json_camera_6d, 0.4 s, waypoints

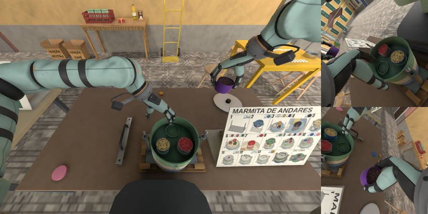R 230 -83 387, 16 70 69, -82 -29 48, 50, tips 13 9 104, 18 71 105, 4 71 105. L -6 46 402, 0 64 77, -97 -17 14, 75, tips 12 5 105, 18 -83 105, 3 -83 106. Base. Head 0 43. Camera 575, 0 -63 -77
{"right": {"position": [0.230, -0.083, 0.387], "rotation": [-0.545, 0.648, -0.532, -0.824, -0.294, 0.485], "gripper": 0.050, "thumb": [0.013, 0.009, 0.104], "index": [0.018, 0.071, 0.105], "middle": [0.004, 0.071, 0.105]}, "left": {"position": [-0.006, 0.046, 0.402], "rotation": [-0.224, 0.751, -0.622, -0.975, -0.172, 0.144], "gripper": 0.075, "thumb": [0.012, 0.005, 0.105], "index": [0.018, -0.083, 0.105], "middle": [0.003, -0.083, 0.106]}, "base": [0.000, 0.000, 0.000], "head": [0.000, 0.750]}

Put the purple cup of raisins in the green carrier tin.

{"right": {"position": [0.229, -0.085, 0.381], "rotation": [-0.530, 0.655, -0.539, -0.833, -0.283, 0.476], "gripper": 0.034, "thumb": [0.013, 0.020, 0.103], "index": [0.017, 0.063, 0.104], "middle": [0.005, 0.067, 0.105]}, "left": {"position": [-0.035, -0.052, 0.479], "rotation": [0.206, 0.758, -0.618, -0.979, 0.161, -0.128], "gripper": 0.075, "thumb": [0.013, 0.005, 0.105], "index": [0.018, -0.083, 0.105], "middle": [0.003, -0.084, 0.105]}, "base": [0.000, 0.000, 0.000], "head": [0.001, 0.750]}
